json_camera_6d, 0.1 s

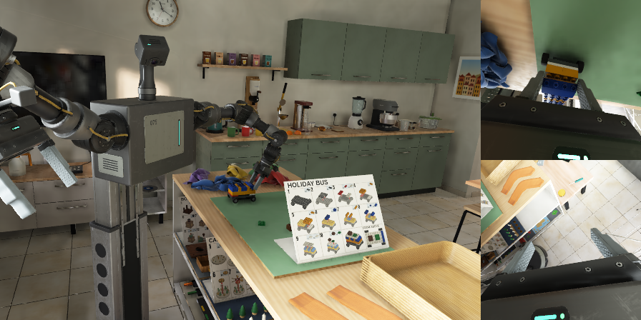R -305 51 578, 52 83 23, -8 31 -95, 110. L 67 133 1907, -49 87 6, 34 26 -90, 63. Base. Camera 702, 5 -97 -26
{"right": {"position": [-0.305, 0.051, 0.578], "rotation": [0.852, -0.470, -0.229, -0.083, 0.310, -0.947], "gripper": 0.110}, "left": {"position": [0.067, 0.133, 1.907], "rotation": [0.803, 0.419, 0.424, 0.343, 0.257, -0.903], "gripper": 0.063}, "base": [0.000, 0.000, 0.000]}

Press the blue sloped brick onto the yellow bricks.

{"right": {"position": [-0.303, 0.050, 0.579], "rotation": [0.853, -0.469, -0.228, -0.083, 0.309, -0.947], "gripper": 0.110}, "left": {"position": [0.068, 0.140, 1.910], "rotation": [0.810, 0.407, 0.423, 0.341, 0.259, -0.903], "gripper": 0.053}, "base": [0.000, 0.000, 0.000]}
